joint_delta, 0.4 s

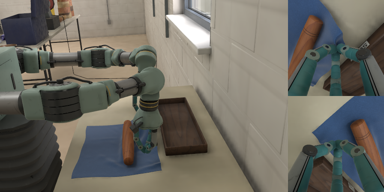R joints 95 19 -100 65 -113 108 69, 592 -131 66, -10 0 -99, -53 85 5, 0, tips 0 -7 146, 5 1 148, -3 6 147. L joints 84 20 -75 70 -142 129 69, 579 123 74, -10 -1 -99, 40 91 -5, 0, tips 0 10 147, 5 -3 147, -5 -4 148. Torso joints 338. Base. Camera 621 -957 596, -3 92 -38, 100 1 -6

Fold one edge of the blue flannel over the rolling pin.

R474482491444500477448544t500477500i520514499m476508500 L500500500501500500501528t500476485i473516477m528517476 B500500500
